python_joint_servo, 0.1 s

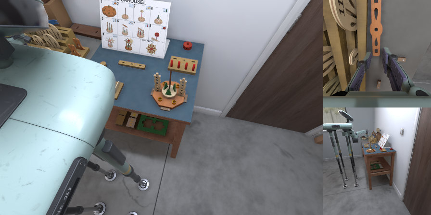R joints -97 99 85 69 83 99 111, 519 546 896, -1 -1 -100, -99 -10 1, 28. Torso joints 608. Base. Camera 11 -328 1541, 50 12 -86, 24 -97 0
arm.servo_j([-1.690, 1.727, 1.476, 1.212, 1.455, 1.722, 1.932])
arm.gripper.move(0.028)
torso.move(0.608)
base.move(0.000, 0.000, 0.000)

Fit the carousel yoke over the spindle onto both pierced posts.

arm.servo_j([-1.692, 1.725, 1.477, 1.219, 1.459, 1.716, 1.926])
